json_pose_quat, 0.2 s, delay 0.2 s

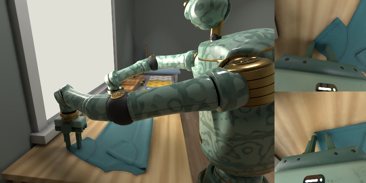R 588 -218 17, 0 -1 -100, -100 1 0, 31. L 676 97 17, 0 -1 -100, -100 0 0, 36. Base. Camera 320 683 419, 15 -95 -27, -99 -15 -1
{"right": {"position": [0.588, -0.218, 0.017], "rotation": [0.003, 0.703, -0.711, 0.005], "gripper": 0.031}, "left": {"position": [0.676, 0.097, 0.017], "rotation": [0.005, 0.706, -0.708, 0.005], "gripper": 0.036}, "base": [0.000, 0.000, 0.000]}

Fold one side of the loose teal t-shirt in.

{"right": {"position": [0.583, -0.218, 0.012], "gripper": 0.020}, "left": {"position": [0.671, 0.097, 0.011], "rotation": [0.004, 0.706, -0.708, 0.005], "gripper": 0.024}}
